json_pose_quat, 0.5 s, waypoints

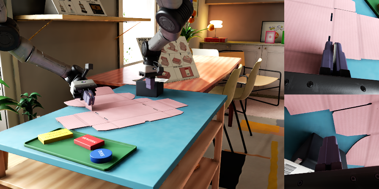R 547 -220 63, 3 2 -100, -71 70 0, 0. L 308 -22 48, -63 -64 -43, -71 70 0, 2. Base. Camera -698 -441 341, 95 20 -25, 20 -98 0
{"right": {"position": [0.547, -0.220, 0.063], "rotation": [0.017, -0.384, 0.923, 0.006], "gripper": 0.000}, "left": {"position": [0.308, -0.022, 0.048], "rotation": [0.490, 0.325, -0.782, 0.207], "gripper": 0.002}, "base": [0.000, 0.000, 0.000]}

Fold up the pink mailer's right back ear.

{"right": {"position": [0.516, -0.228, 0.035], "rotation": [0.002, -0.318, 0.948, 0.002]}, "left": {"position": [0.311, 0.022, 0.046], "rotation": [0.501, 0.267, -0.806, 0.170], "gripper": 0.000}, "base": [0.000, 0.000, 0.001]}
